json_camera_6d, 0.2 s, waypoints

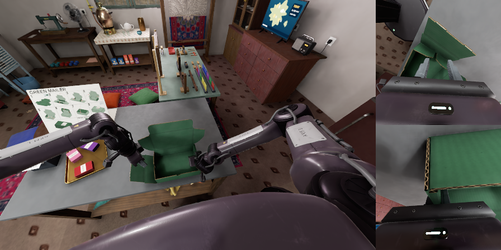R 50 193 760, -12 9 99, -98 15 -13, 9. L -228 179 621, 15 61 78, -66 -53 54, 44. Base. Head -15 52. Camera 1521, 1 -62 -78
{"right": {"position": [0.050, 0.193, 0.760], "rotation": [0.162, 0.984, -0.074, -0.980, 0.152, -0.129], "gripper": 0.009}, "left": {"position": [-0.228, 0.179, 0.621], "rotation": [-0.740, 0.591, -0.323, -0.657, -0.530, 0.536], "gripper": 0.044}, "base": [0.000, 0.000, 0.000], "head": [-0.263, 0.901]}

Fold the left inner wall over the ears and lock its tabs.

{"right": {"position": [0.049, 0.194, 0.763], "rotation": [0.155, 0.986, -0.057, -0.981, 0.147, -0.128], "gripper": 0.008}, "left": {"position": [-0.242, 0.177, 0.614], "rotation": [-0.628, 0.684, -0.372, -0.755, -0.420, 0.503], "gripper": 0.044}, "base": [0.000, 0.000, 0.000], "head": [-0.263, 0.901]}
